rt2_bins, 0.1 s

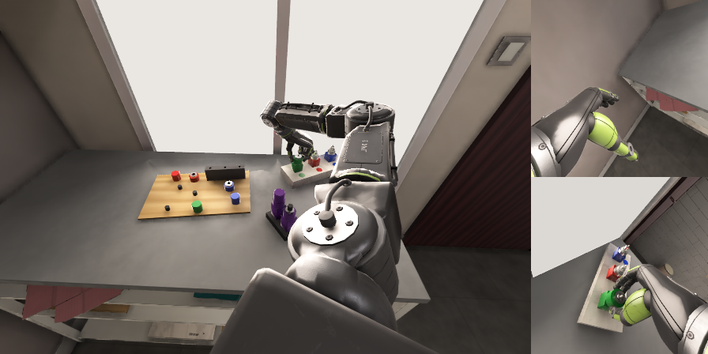R 255 -718 91, -1 0 -100, -74 -67 1, 29, tips 16 24 124, 24 69 125, 6 68 125, -10 42 56, -22 42 51. L 580 111 231, 0 0 -100, -100 0 0, 96, tips 15 12 123, 21 -106 124, 4 -106 125, -13 -107 122, -28 -104 102. Base. Head -63 41. Camera 61 -77 574, 35 -67 -66, -89 -46 0

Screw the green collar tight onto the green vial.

0 129 128 129 128 128 112 215 128 128 128 128 128 128 128 128 128 128 128 128 128 128 128 128 128 128 128 128 128 0 128 128 128 128 128 128 128 128 128 128 128 128 128 128 128 128 128 128 128 128
